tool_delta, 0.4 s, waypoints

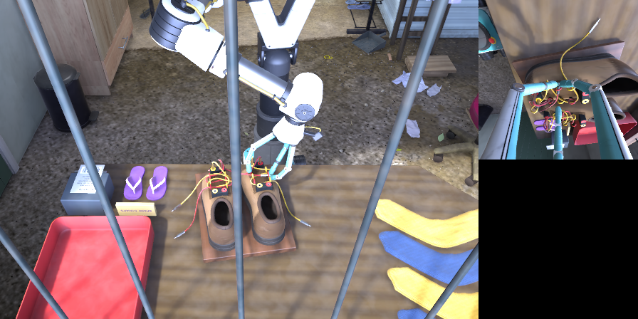R 72 925 828, -29 95 -9, -49 -23 -84, 40, tips 0 -9 199, 9 5 200, -52 30 199. Base. Camera 1835, -1 72 69, 100 2 0

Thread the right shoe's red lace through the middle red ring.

R500500500500500500495t500502500i487493496m500501500 B500500500
